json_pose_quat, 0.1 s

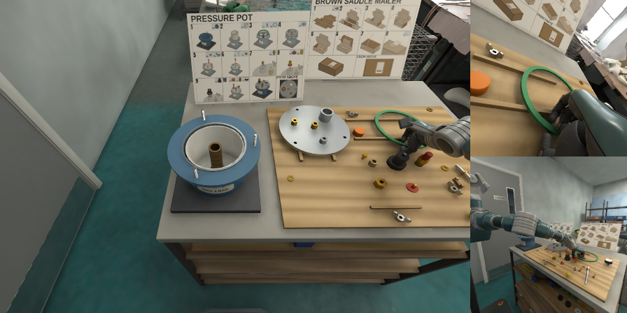R 584 -535 12, 14 -1 -99, 89 -44 13, 8, tips 17 30 107, 18 64 108, 6 43 74, -10 40 66, -22 39 60. Base. Head 0 52. Camera 128 -6 542, 62 0 -79, 0 -100 0
{"arm": {"position": [0.584, -0.535, 0.012], "rotation": [0.040, 0.847, 0.528, 0.057], "gripper": 0.008, "thumb": [0.017, 0.030, 0.107], "index": [0.018, 0.064, 0.108], "middle": [0.006, 0.043, 0.074], "ring": [-0.010, 0.040, 0.066], "little": [-0.022, 0.039, 0.060]}, "base": [0.000, 0.000, 0.000], "head": [0.000, 0.901]}

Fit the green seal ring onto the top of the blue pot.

{"arm": {"gripper": 0.002, "thumb": [0.017, 0.035, 0.106], "index": [0.018, 0.060, 0.108], "middle": [0.006, 0.043, 0.075], "little": [-0.021, 0.039, 0.060]}}
